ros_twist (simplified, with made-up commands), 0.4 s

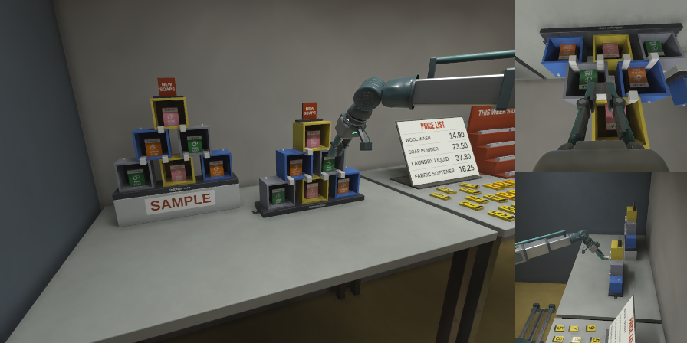R 782 413 230, 61 1 -79, -1 100 0, 17. Base. Camera 75 904 400, 92 -27 -27, -30 -95 -4

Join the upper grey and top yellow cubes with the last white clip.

twist: {linear: {x: 0.005, y: -0.001, z: 0.001}, angular: {x: -0.01, y: 0.00, z: -0.01}}
gripper: {position: 0.009}
cmd_vel: {linear: {x: 0.000, y: 0.000}, angular: {z: 0.000}}
